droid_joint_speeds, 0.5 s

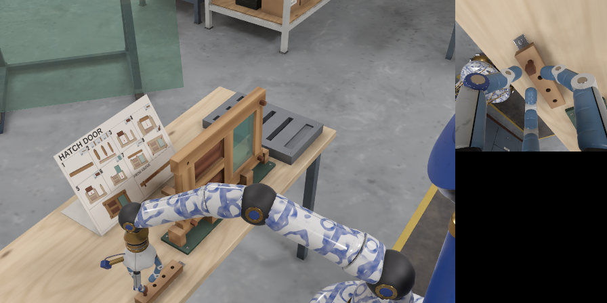R joints -13 62 12 53 -12 65 86, 654 200 46, 0 0 -100, 47 -88 0, 30, tips 0 -23 147, 20 11 147, -20 11 147. Torso joints 513. Base. Camera -73 875 1286, 43 -65 -63, -84 -55 0

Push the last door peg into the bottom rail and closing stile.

[-0.01, 0.07, -0.01, 0.00, 0.00, -0.07, 0.00, 0.87, 0.000, 0.011, 0.000, -0.008, -0.004, 0.000, 0.008, -0.005, 0.000, 0.000, 0.000, 0.000, 0.000]
